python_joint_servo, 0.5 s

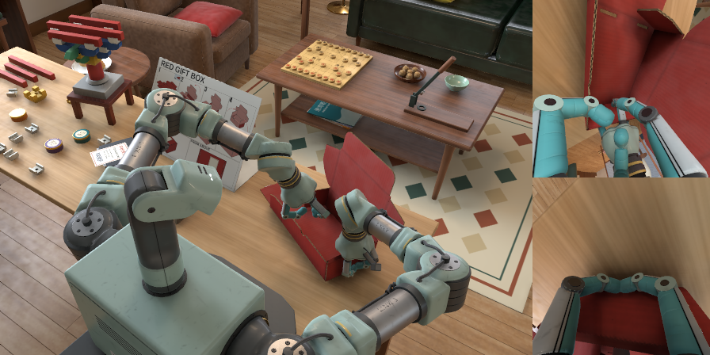R joints 83 22 -99 91 -134 95 99, 541 -91 751, 13 -6 -99, -56 82 -12, 4, tips 0 -7 131, 5 2 132, -15 8 133. L joints 99 30 -106 109 -124 65 86, 545 46 865, 36 -30 -88, 90 35 24, 10, tips 0 1 147, 17 -9 109, -16 -9 109. Torso joints 270. Base. Camera -249 -412 1806, 59 46 -67, 62 -79 0
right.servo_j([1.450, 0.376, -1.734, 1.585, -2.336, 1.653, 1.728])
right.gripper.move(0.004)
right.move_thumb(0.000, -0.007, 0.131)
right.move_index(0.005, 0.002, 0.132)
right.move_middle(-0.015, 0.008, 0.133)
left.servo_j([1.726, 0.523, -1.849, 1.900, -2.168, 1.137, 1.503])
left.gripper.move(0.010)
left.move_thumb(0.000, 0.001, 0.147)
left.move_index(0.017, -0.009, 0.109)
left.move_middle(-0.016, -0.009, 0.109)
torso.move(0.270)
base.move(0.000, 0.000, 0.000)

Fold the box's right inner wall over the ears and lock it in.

right.servo_j([1.448, 0.376, -1.735, 1.583, -2.338, 1.650, 1.728])
right.gripper.move(0.000)
right.move_thumb(0.000, 0.005, 0.122)
right.move_index(-0.011, -0.006, 0.117)
right.move_middle(0.004, -0.003, 0.118)
left.servo_j([1.721, 0.277, -1.956, 2.151, -2.745, 1.354, 1.858])
left.move_index(0.016, -0.010, 0.108)
left.move_middle(-0.017, -0.009, 0.109)
